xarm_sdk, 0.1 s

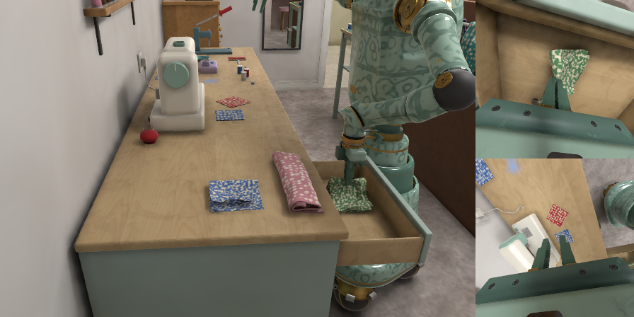R 465 -319 512, 26 -2 -97, -94 24 -26, 20. L 249 310 78, 0 2 -100, 0 100 2, 3. Base. Camera 664 1324 686, -6 -89 -46, -100 7 0
right.set_servo_cartesian([464.8, -319.3, 512.2, -165.1, 2.6, -103.7])
right.set_gripper_position(152)
left.set_servo_cartesian([249.2, 309.8, 77.6, 179.0, -0.2, 179.8])
left.set_gripper_position(19)
base.move(0.0, 0.0, 0.0)

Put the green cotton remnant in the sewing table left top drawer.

right.set_servo_cartesian([465.0, -319.3, 512.0, -165.1, 2.6, -103.7])
left.set_servo_cartesian([249.2, 291.7, 59.9, 179.0, -0.1, 179.9])
left.set_gripper_position(25)
base.move(0.0, -0.1, 0.0)
